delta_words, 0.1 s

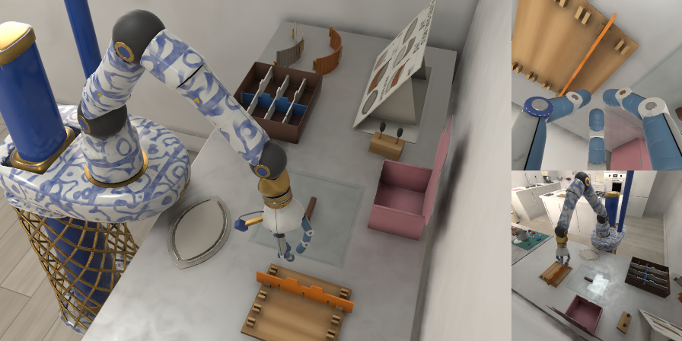R 75 949 696, 22 97 -14, 29 7 96, 17, tips 0 -16 147, 14 8 147, -14 8 147. Base. Camera 1064, 0 71 71, 100 1 0

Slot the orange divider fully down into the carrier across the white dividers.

R right 4 down 17 near 31 cw 4 close 1t500500500i500500500m500500500 B500500500
